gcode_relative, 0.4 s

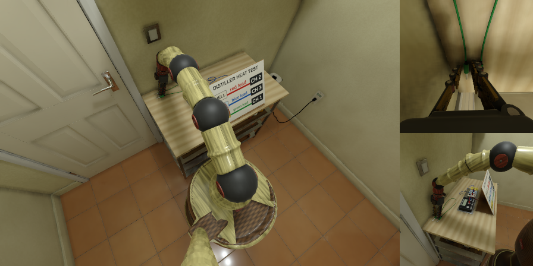R 839 -101 27, 13 23 -96, -98 18 -9, 26. Base. Camera 29 152 957, 36 -27 -90, -60 -80 0

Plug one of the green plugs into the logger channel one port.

G91 G1 X-0.5 Y0.2 Z-0.9 A0.0 B0.0 C0.0 S0.0
